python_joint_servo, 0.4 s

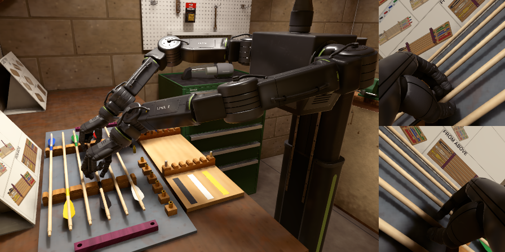R joints 92 36 -123 74 47 -30 76, 689 -237 36, 17 1 -99, 99 0 17, 7, tips 13 25 105, 13 53 106, 5 37 63, -8 34 56, -18 33 50. L joints 80 -4 -104 48 42 -52 77, 688 -58 35, 18 0 -98, -98 0 -18, 16, tips 12 -25 105, 20 -53 105, 5 -54 105, -8 -34 56, -18 -33 50. Torso joints 780. Base. Camera 735 658 445, -40 -84 -36, -91 42 1
right.servo_j([1.609, 0.631, -2.144, 1.297, 0.815, -0.531, 1.325])
right.gripper.move(0.007)
right.move_thumb(0.013, 0.025, 0.105)
right.move_index(0.013, 0.053, 0.106)
right.move_middle(0.005, 0.037, 0.063)
right.move_ring(-0.008, 0.034, 0.056)
right.move_little(-0.018, 0.033, 0.050)
left.servo_j([1.388, -0.065, -1.818, 0.845, 0.741, -0.904, 1.347])
left.gripper.move(0.016)
left.move_thumb(0.012, -0.025, 0.105)
left.move_index(0.020, -0.053, 0.105)
left.move_middle(0.005, -0.054, 0.105)
left.move_ring(-0.008, -0.034, 0.056)
left.move_little(-0.018, -0.033, 0.050)
torso.move(0.780)
base.move(0.000, 0.000, 0.000)

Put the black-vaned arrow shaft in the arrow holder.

right.servo_j([1.608, 0.631, -2.143, 1.300, 0.812, -0.532, 1.327])
right.gripper.move(0.000)
right.move_thumb(0.013, 0.031, 0.105)
right.move_index(0.014, 0.047, 0.106)
right.move_little(-0.018, 0.033, 0.051)
left.servo_j([1.388, -0.065, -1.819, 0.846, 0.739, -0.904, 1.349])
left.gripper.move(0.007)
left.move_thumb(0.012, -0.031, 0.105)
left.move_index(0.020, -0.048, 0.105)
left.move_middle(0.005, -0.050, 0.105)
